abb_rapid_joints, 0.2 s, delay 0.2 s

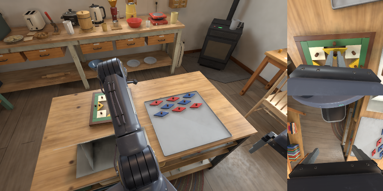R joints -45 24 -4 87 -13 83 45, 377 3 398, 0 0 -100, 0 100 0, 110. L joints 79 43 10 65 -15 53 87, 204 729 80, 0 0 -100, -45 -89 0, 12. Torso joints 587. Base. Head 62 46. Camera 10 72 802, 33 61 -72, 88 -47 0
T_ROB_R: MoveAbsJ [-45.4,23.9,-4.2,87.3,-13.3,82.6,44.6], vmax, fine, tool0;
T_ROB_R: g_MoveTo 110.0;
T_ROB_L: MoveAbsJ [79.5,43.3,9.7,65.4,-15.1,53.2,87.1], vmax, fine, tool0;
T_ROB_L: g_MoveTo 11.9;
Set_torso [587.1];
Set_base [0.0,0.0,0.0];
Set_head [61.7,45.9];

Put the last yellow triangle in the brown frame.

T_ROB_L: MoveAbsJ [79.7,43.9,9.5,64.9,-15.0,52.9,87.1], vmax, fine, tool0;
T_ROB_L: g_MoveTo 7.9;
Set_base [-0.1,0.1,0.0];
